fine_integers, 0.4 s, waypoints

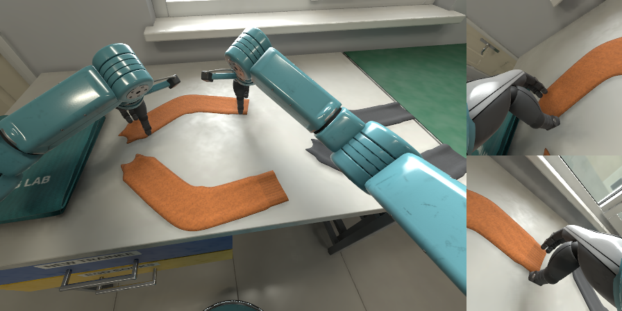R 702 -25 835, 4 0 -100, 99 -11 4, 58, tips 15 11 124, 21 83 126, 4 84 125. L 605 253 835, 3 4 -100, -67 -74 -5, 58, tips 15 -10 125, 21 -83 126, 4 -84 125. Base. Head 0 52. Camera 217 0 1193, 62 0 -79, 0 -100 0
70235,-2454,83497,23160,20746,455,5751,1525,1078,12443,2106,8282,12566,419,8374,12538,60515,25306,83527,-28867,11214,-208,5777,1513,-1050,12451,2106,-8289,12565,427,-8365,12536,0,0,0,20,9070

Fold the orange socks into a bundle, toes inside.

70188,-2200,81201,23163,20747,450,5754,1527,1114,12435,2104,8267,12565,417,8362,12536,60505,25443,81209,-28898,11243,-237,5776,1542,-1051,12446,2104,-8270,12564,425,-8353,12533,-5,-24,0,25,9070
